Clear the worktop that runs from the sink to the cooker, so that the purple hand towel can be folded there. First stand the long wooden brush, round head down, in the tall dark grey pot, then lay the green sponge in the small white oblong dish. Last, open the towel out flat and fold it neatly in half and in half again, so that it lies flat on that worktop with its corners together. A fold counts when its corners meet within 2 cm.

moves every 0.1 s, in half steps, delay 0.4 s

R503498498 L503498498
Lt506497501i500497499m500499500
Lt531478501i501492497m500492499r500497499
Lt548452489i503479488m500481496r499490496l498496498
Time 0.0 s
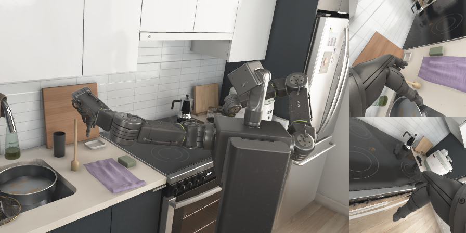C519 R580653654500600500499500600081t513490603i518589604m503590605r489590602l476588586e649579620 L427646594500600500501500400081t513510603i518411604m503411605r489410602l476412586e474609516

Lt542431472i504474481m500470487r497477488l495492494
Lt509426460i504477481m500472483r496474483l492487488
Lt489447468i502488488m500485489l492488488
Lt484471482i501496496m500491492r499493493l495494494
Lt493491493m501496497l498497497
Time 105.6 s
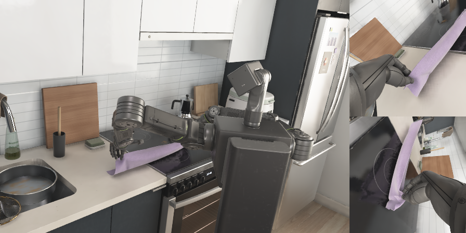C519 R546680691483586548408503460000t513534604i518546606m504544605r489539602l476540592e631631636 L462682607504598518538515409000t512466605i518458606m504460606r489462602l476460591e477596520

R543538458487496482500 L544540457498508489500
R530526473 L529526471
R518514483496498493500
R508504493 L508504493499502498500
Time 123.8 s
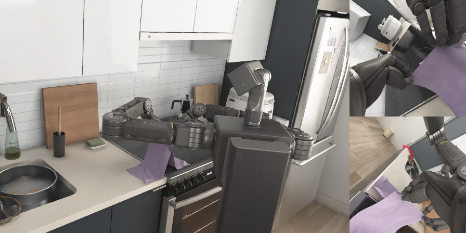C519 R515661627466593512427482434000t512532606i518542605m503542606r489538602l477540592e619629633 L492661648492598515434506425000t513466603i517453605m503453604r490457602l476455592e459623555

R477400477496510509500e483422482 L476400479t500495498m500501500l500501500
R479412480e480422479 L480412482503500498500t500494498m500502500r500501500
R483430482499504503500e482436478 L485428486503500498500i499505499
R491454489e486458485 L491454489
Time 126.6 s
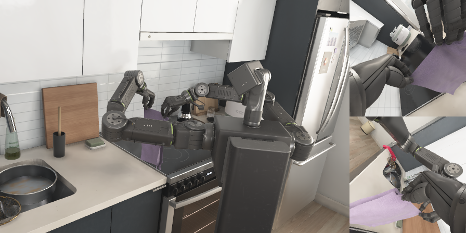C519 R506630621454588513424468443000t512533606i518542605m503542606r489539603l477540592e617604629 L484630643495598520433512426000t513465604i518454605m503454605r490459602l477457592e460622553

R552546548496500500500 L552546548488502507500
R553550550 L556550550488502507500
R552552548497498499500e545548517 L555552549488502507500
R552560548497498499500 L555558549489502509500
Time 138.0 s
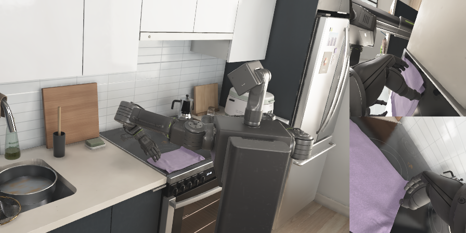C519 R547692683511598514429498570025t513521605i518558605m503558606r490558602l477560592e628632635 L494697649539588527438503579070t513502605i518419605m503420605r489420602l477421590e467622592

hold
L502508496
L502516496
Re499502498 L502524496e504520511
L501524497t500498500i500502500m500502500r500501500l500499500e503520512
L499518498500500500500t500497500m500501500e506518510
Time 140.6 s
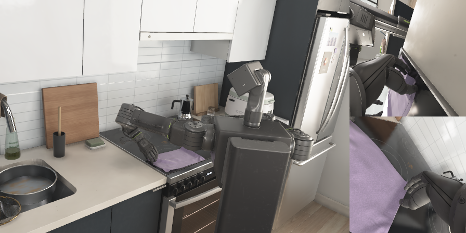C519 R546692683511598514429498570025t513521605i518558605m503558606r490558602l477560592e628632635 L493702649539588527438503579038t513486605i517435606m503435605r490440602l477438592e468625594

L515468491507482531500e479494450
L518468491509480534500e480502451
L517472494510480532500e484502458
L516476495506484526500e490504471
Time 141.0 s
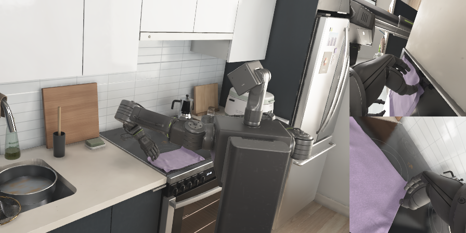C519 R546692683511598514429498570025t513521605i518558605m503558606r490558602l477560592e628631635 L494697649535590528437500577041t513487605i518434606m503433605r489434602l477431592e467621592

L511482496506488517500
hold
L503494498
L503498498500500500500
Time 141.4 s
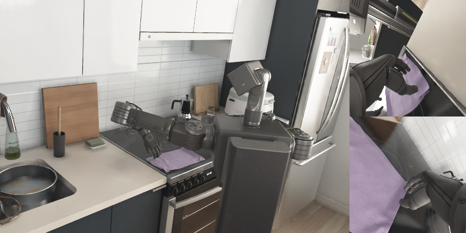C519 R546692683511598514429498570025t513521605i518558605m503558606r490558602l477560592e628631635 L495693648515593534430486570041t513487605i517434606m503433605r489433602l477431592e464620584

hold
hold
hold
hold
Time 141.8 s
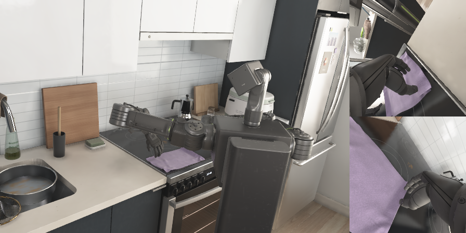C519 R546692683511598514429498570025t513521605i518558605m503558606r490558602l477560592e628631635 L496691648506593537428479566041t513487605i517434606m503433605r489433602l477431592e463621581

R504504495500502500500 L512506493490502499500t500494500i500505500m500505500r500505500l500504500
R505512492e499522498 L525514487481502495500l500509500
R507520491500504500500e502534496 L540524481470502492500t500494500i500506500m500505500r500506500l500505500
R507526491500504500500e500538496 L549528480464502491500t500496500i500505500m500505500r500505500l500503500
R507526491500504500500e501534495 L544528480466502490500t500497500i500502500m500501500l500502500
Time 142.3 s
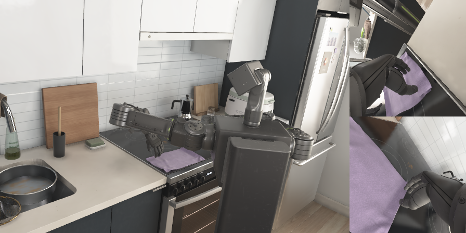C519 R546692683511598514429498570025t513521605i518558605m503558606r490558602l477560592e628631635 L496691648507593537428479566041t513487605i517434606m503433605r489433602l477431592e463621582

R505524492500504500500e499530494 L536526483473502493500t500492498i500505499m500502499
R503522493e499530494 L523524488483502494500t500498500i500502500m500501500
R501524495e496532493 L514526492t500501500i500501500m500502500
R502526496e493536492 L509528495
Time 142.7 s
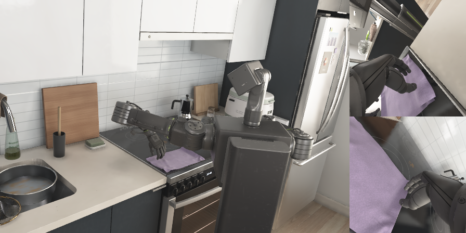C519 R547695682511598514430498571025t513521605i518558605m503558606r490558602l477560592e628635635 L501694646510597524428490569029t513481605i517440606m503439605r489440602l477438592e465620588

R502526496e495532491 L505526497
R502518496e496524493
L502508499
hold
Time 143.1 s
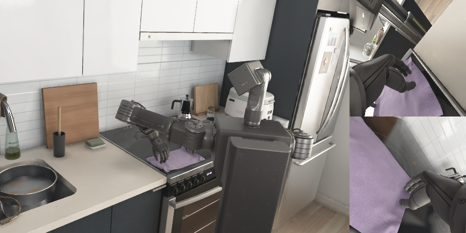C519 R547699682511598513431498573025t513521605i518558605m503558606r490558602l477560592e628640634 L505699643514598511429502570022t513477604i517443605m503441605r490441602l477440592e468621594

hold
Li501499500
hold
Rt501505500i500495500m500494500r500495500l500495500 Lt500495500i500504500m500505500r500506500l500505500
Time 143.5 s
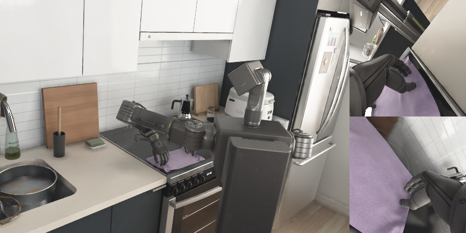C519 R547702681511598514431498573024t512521605i518558605m503558606r490558602l477560592e628644633 L506702643514598511429502571024t513479604i517443605m503442605r490441602l477440592e469622595

R503504501
Ri500495500r500495500l500495500e498514497 L501504497i500504500m500505500l500505500
Rt501504499i500499500m500499499r500494500l500494500 Li500501500m500501500r500505500l500506500
Rt501508498i500497499m500498499r500494500l500494500 Lt501493498i500503499m500501499r500505500
Rt501511497i500495499m500497499 Lt501490497i500505499m500502499l500504500
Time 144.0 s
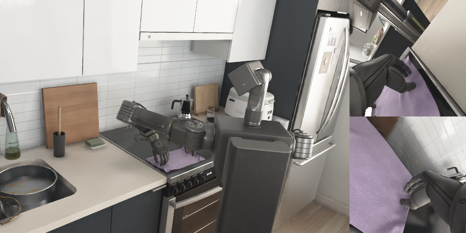C519 R547702681511598514431498573020t512523605i518556605m503555606r490556602l477557592e628644633 L506702643514598511429502571020t512477604i518444605m503444605r489444603l477442592e469622596

Le499510503
R503500498e501506497 L502500499
Rt500503499i500498499m500498499r500498500l500499500e498512497 Lm500501500r500501500l500501500
Ri500497499l500498500 Lt501497500i500502500
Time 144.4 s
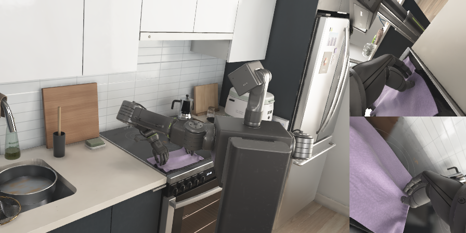C519 R547702681511598514431498573009t513530603i517551605m503552605r490549602l477550592e628645633 L506702643514598511429502571011t512472604i517448605m503447605r489451603l477449592e469623595

Rm500498500 Lm500501500
Lm500502500r500501500l500501500
Rt500503499 L501500497t500496499i500503499r500502500l500502500
Lm500502500
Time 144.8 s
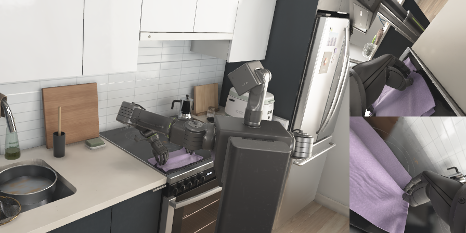C519 R547702681511598514431498573001t513535602i518549604m503549604r490547602l477549592e628646632 L506702643514598511429502571004t513466602i517451604m503449604r490452603l477450592e468624595

Rr500499500 Ll500502500
Li500503499m500502499r500501500
Lt501495498
R502498499 L501498497m500502500
Rl500499500
Lt501496499
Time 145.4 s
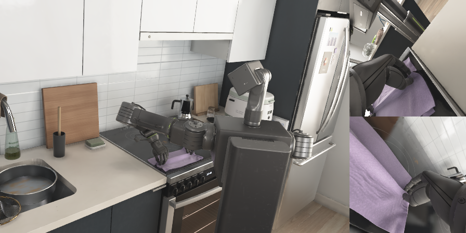C519 R547702681511598514431498573000t513536602i518548604m503548605r490545602l477547592e629647632 L506702643514598511429502571002t513466603i517452604m503451605r489454603l476453592e468624595

L502498499r500501499
Lt501495499i500504500
Li500504499l501501500
Lm500501499r500501500
Lt501494498i500505499m500502500r500502500l500502500
Ri500497499
Lr500501500
Lt501493498i499505498m500502499r500501500
Ll500501500
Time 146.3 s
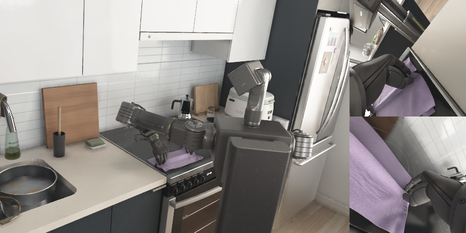C519 R547702682511598513431498573000t513536602i518548604m503548605r490545602l477546592e628647632 L506702643514598511429502571000t513465603i518452605m503453604r489456602l477455592e468624595

hold
R502498496 L501498497i500506498
R502486496 L503488498
R502474496 L503476498
R501464497 L503464498
R501460497 L503460498
R502460496 L502460499
R502464496 L502464499
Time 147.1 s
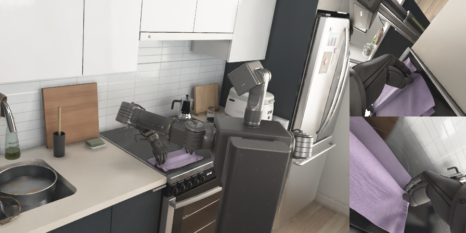C519 R547702681511598513431498573000t513536602i518548604m503548605r490545602l477546592e629646632 L506702643514598511429502571000t513465603i518452605m503454604r489458602l476456592e468623595

R502474496 L502474499
L503484498
L502492496498500501500
hold
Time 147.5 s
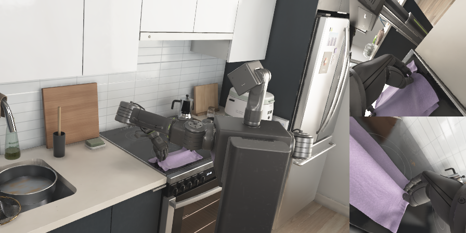C519 R547696681511598513431498573000t513536602i518548604m503548605r490545602l477546592e629644633 L506696643514598511429502571000t513465603i518453605m503454604r489458602l476456592e467622593

hold
hold
hold
R497488499505500504500 L499490498508500505500
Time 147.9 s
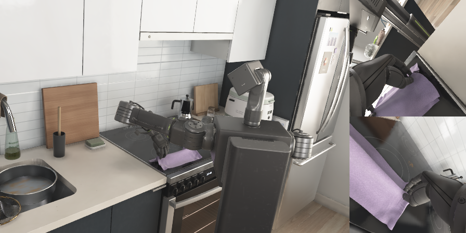C519 R547693681511598513431498573000t513536602i518548604m503548605r490545602l477546592e630643633 L506693643514598511429502571000t513465603i518453605m503454604r489458602l476456592e467621592

R492478502507500508500 L495480499516498511500
R484466505513498513500 L490468499525498518500
R478458506515498517500 L486458497532496523500
R471454506517496518500e497488502 L482454497536496525500
R464452505519496519500 L476454498537494527500
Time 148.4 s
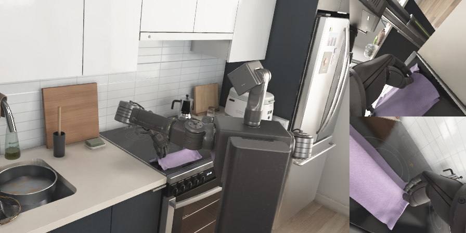C519 R547693681511598514431498573000t513536602i518548604m503548605r490545602l477546592e630642634 L506693643513599511429502571000t513465603i518453605m503454604r489458602l476456592e467621592

R455458503519496519500 L466460497533494527500
R448464503517496518500 L456464496529494525500
R440470501517496518500 L448470494524494521500
R437472500516496516500 L443474494521494520500
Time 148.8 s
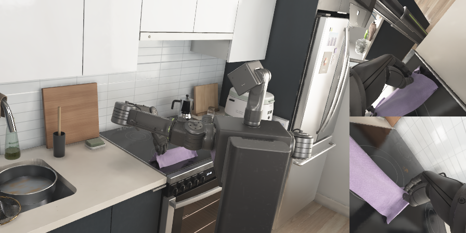C519 R543687683503598521431487571000t513536602i518548604m503548605r490545602l477546592e630642634 L503687644502596526429483568000t513465604i518453605m503454604r489458602l476456592e464620584

R439476499516496516500 L445476493517496518500r500501500
R448480499513496513500 L452480494516496516500
R464486498511496510500 L469486495
R482490497506498506500
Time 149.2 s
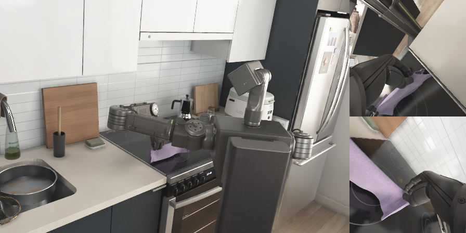C519 R535681684494595530431474568000t513536602i518548604m503548605r490545602l477546592e627641633 L496681644489590542430462561000t513465604i518453605m503454604r489458602l476456592e461622574

hold
hold
hold
L501498497
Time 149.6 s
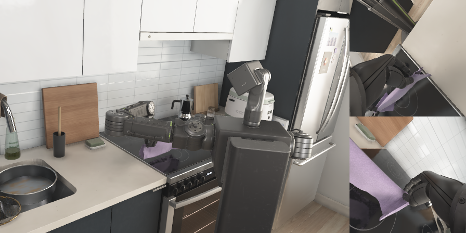C519 R526678685486592537432464564000t513536602i518548604m503548605r490545602l477546592e621642632 L488678644480584550433451556000t513465604i518453605m503454604r489459602l476456592e460625567

hold
hold
hold
hold
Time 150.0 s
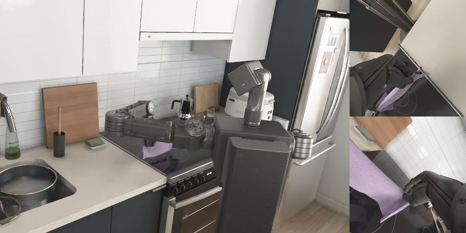C519 R525677685485591538432463564000t513536602i518548604m503548605r490545602l477546592e620642631 L487678644479584551433450555000t513466604i518453605m503454604r489459602l476456592e460625567

R504514491 L505514492
R507530484 L507530484
R510542473e511524496 L510542473498500501500
R513542464e512526497 L512544465
R515536456501500502500e520526498 L514540457498502501500
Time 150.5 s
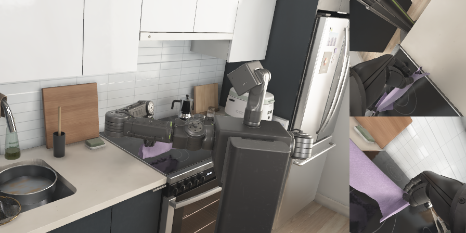C519 R525677685485591538432463564000t513536602i518548604m503548605r490545602l477546592e620642631 L487678644479584551433450555000t513466604i518453605m503454604r489459602l476456592e460625567

R516530449e521528497 L515534451497502499500
R518526445501500502500e524526497 L517528446496502500500m501502500
R520524444 L518524445
R520522444 L520522444496502500500t501492497
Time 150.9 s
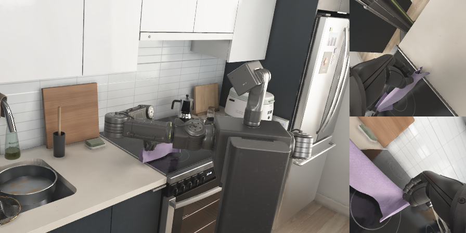C519 R525682682485591538432463564000t513536602i518548604m503548605r490545602l477546592e622645631 L487682642479584550433450555000t513466604i518453605m503454604r489459602l476456592e460626565

R521522445501500502500 L521522445e499504468
R524524446 L524524446495502499500
R527526449 L526524450
R531528451501500502500 L530526452496500500500
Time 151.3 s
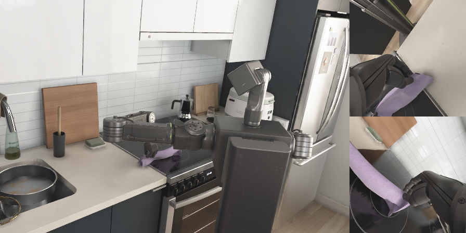C519 R528688674484591539433462563000t513536602i518548604m503548605r490545602l477546592e626650631 L490688633479585549434451557000t513466604i518453605m504455605r489459602l476456592e459629559

R535528453 L533526454496500500500
R536528455 L535528458496502500500
R538528459e531522493 L538528459
R537528461500502500500e528518492 L536528462497502499500
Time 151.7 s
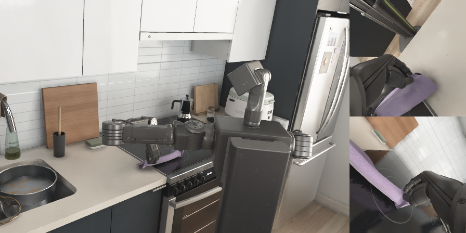C519 R531691665484591539433461563000t513536602i518548604m503548605r490545602l477546592e630654630 L493692625480586547434453558000t513466604i518453605m504455605r489459602l476456592e460629554

R535524465 L533524466497502499500
R525516476 L524516474
R514510485500500500500
hold
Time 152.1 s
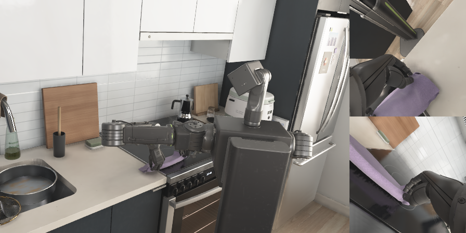C519 R536696658483590540433460563000t513536602i518548604m503548605r490545602l477546592e635659628 L498697618480587545435454560000t513466604i518453605m504455605r489459602l476456592e460630552

hold
hold
hold
hold
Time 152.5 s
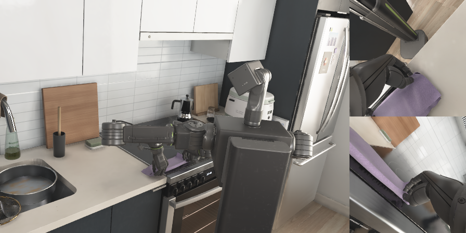C519 R541699654483590540434460563000t513536602i518548604m503548605r490545602l477546592e639661627 L502700614481587545435455561000t513466604i518453605m504455605r489459602l476456592e460629552

R503498501
hold
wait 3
L502500499
Re499496498 Le499494505
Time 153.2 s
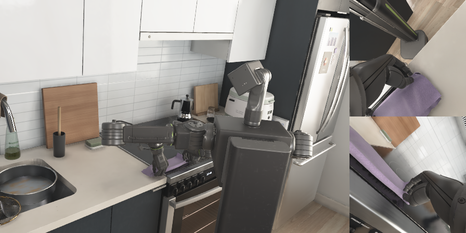C519 R541700654483590540434460563000t513536602i518548604m503548605r490545602l477546592e639661627 L502700614481588544435455561000t513466604i518453605m504455605r489459602l476456592e460629551

Re498492497 Le498486508
R502500499e497488495 Le500476512
Re497484490 Le499468514
Re496482489 L503500498e498462520
Re495478487 Le498456524
R502500496e495476487 Le498452527
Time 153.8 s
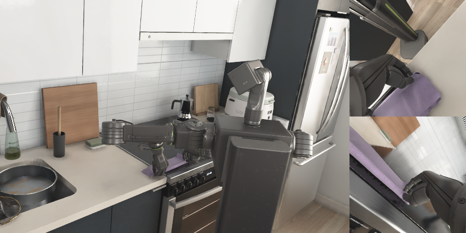C519 R541700654483590540434460563000t513536602i518548604m503548605r490545602l477546592e639661627 L502701614481588544435455561000t513466604i518453605m504455605r489459602l476456592e460629552

Re493474485 Le499450529
R502500496e492472484 Le499448533
Re491470482 Le500446535
Re491468482 Le500444539
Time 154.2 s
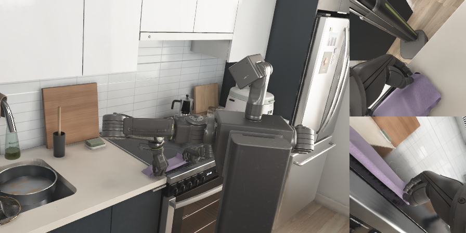C519 R541700654483590540434460563000t513536602i518548604m503548605r490545602l477546592e639658626 L502701614481588544435455561000t513466604i518453605m504455605r489459602l476456592e460623555

Re490468480 Le502446543
Re489468481 Le503446545
Re489468481 L502498496e503448545
Re488468479 Le505452544
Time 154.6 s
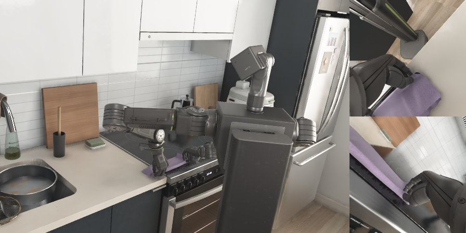C519 R541700654483590540434460563000t513536602i518548604m503548605r490545602l477546592e638654623 L502701614481588544435455561000t513466604i518453605m504455605r489459602l476456592e459615559

Re486468480 Le506454545
R501496497e487470482 Le506460541
Re489474486 Le507466535
Re490480487 L501496497e505474527
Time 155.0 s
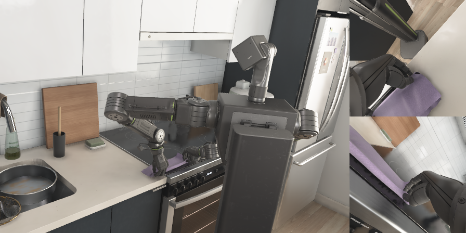C519 R541700654483590540434460563000t513536602i518548604m503548605r490545602l477546592e637649620 L502701614481588544435455561000t513466604i518453605m504455605r489459602l476456592e460607566

Le505482520
hold
hold
hold
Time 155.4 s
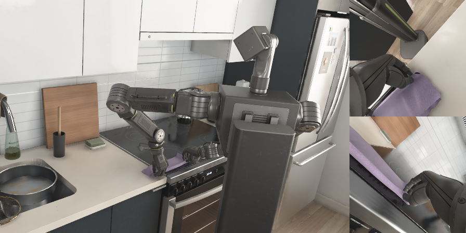C519 R541700654483590540434460563000t513536602i518548604m503548605r490545602l477546592e635644617 L502701614481588544435455561000t513466604i518453605m504455605r489459602l476456592e461600573

hold
R503496498506500506500 L505496497507500508500
R505496497512500512500 L506496494513500513500
R508496493519500519500 L508496493522502522500e500510488
R509496492524500525500 L508496490528502527500e500516488
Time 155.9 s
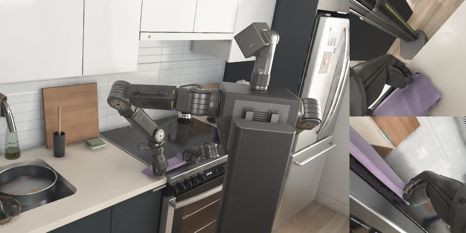C519 R541700654483590540434460563000t513536602i518548604m503548605r490545602l477546592e634642616 L502701614481588544435455561000t513466604i518453605m504455605r489459602l476456592e461598575

R508496490526500528500 L509494492533502532500e502522492
R508498490527500530500 L509494492534502533500e503526498
R509498492529500529500 L509494495537504534500e507530508
R509498492529500529500 L509496495537504534500e509532518
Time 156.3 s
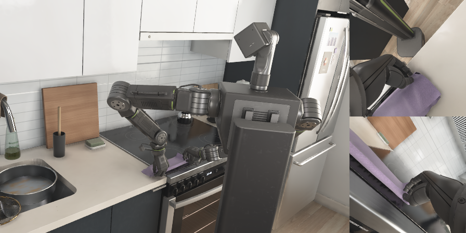C519 R541699654478586545437452561000t513536602i518548604m503548605r490545602l477546592e636644614 L502700614475583550439446558000t513466604i518453605m504455605r489459602l476456592e461598575

R509498492530500531500 L509496495537504534500
R507498491528500532500 L510494494537502534500
R507498491527500530500 L510494494536502532500
R505498490526500528500 L508496493535502531500e519552516
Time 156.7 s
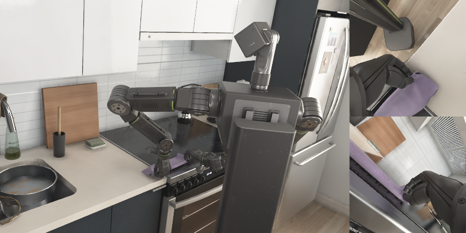C519 R542699653465574557446434552000t513536602i518548604m503548605r490545602l477546592e638649609 L503700613462566564451426547000t513466604i518453605m504455605r489459602l476456592e462602574

R505496492523500523500 L506496494529504525500e519548508
R503496493519498519500 L506498494521502520500e514542501
L504498495514502512500
R502498496506500506500
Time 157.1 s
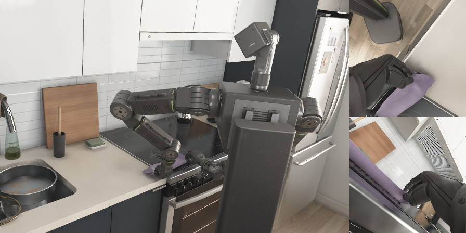C519 R542698653456560567456421542000t513536602i518548604m503548605r490545602l477546592e636652605 L503699613453548575465413534000t513466604i518453605m504455605r489459602l476456592e464608578

L503498498
L503498498501500502500
hold
hold
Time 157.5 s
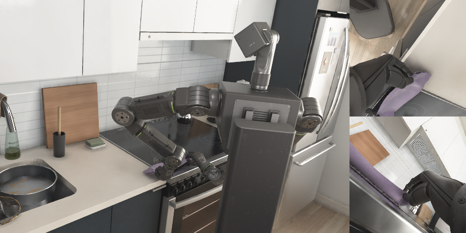C519 R542697652449547572466412533000t513536602i518548604m503548605r490545602l477546592e633653603 L504698612450531581476405522000t513466604i518453605m504455605r489459602l476456592e466615579

hold
Rt500501500i500499500r500501500l500501500 Lt500494498i499505499m500500499r500499500l500499500
Rt500494502i500504501m500504501r500506500l500507500 Lt500501500i500499500m500496500r500493501l499495500
Rt500487503i500509501m500509501r500509500l499511500 Lt500509501i500494500m499491501r500488500l500489500
Rt500485502i500510501m500510500r500509500l500509500 Lt500511501i500492500m499491501r500491499l500487500
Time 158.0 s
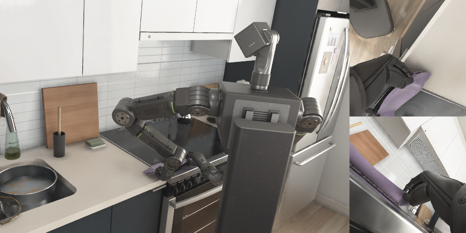C519 R542698652449546573467411532000t513536602i518548604m503548605r490545602l477546592e632653602 L504698612450529581478405521000t513465604i518453605m504455605r489459602l476456592e467616579

Rm500507500r500509500l500508500 Li500493500r500491500l501491500
Rl501505500 Lt500505500m500497500
hold
hold
R507498496499500498500 L504496495498502497500
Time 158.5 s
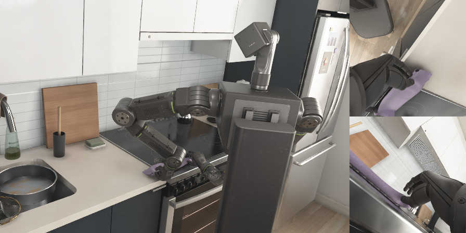C519 R542697652449546573467411532017t513526604i518556605m503555605r490553602l476556592e632653602 L504698612450529581478405521012t513472604i518448605m503447605r489449602l476447592e467616579

R516494488494500494500 L510492489494506490500
R524488481492500491500 L516486481489510481500
R530484475491500489500 L524482474485514474500
R533480478488500488500t500494500i500505500m500505500r500505500l500506500 L522480475485512467500
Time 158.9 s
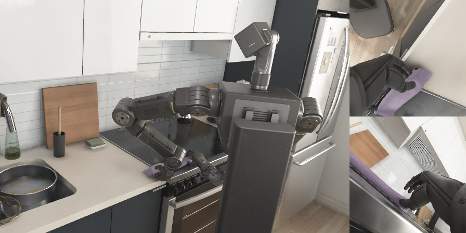C519 R542697652449546573467411532025t513521604i518559605m503558605r490559602l477560592e632653602 L504698612450529581478405521020t513477604i518445605m503444605r489444602l477443592e467616579

R539472484487500487500t500489500i500511500m500511500r500511500l500511500 L513480483488508461500
R548460495485500486500t500489500i500511500m500511500r500511500l500511500 L503482493492500456500
R557446506483500482500t500492500 L495482503496494454500
R560442511483498482500 L488482507497490453500
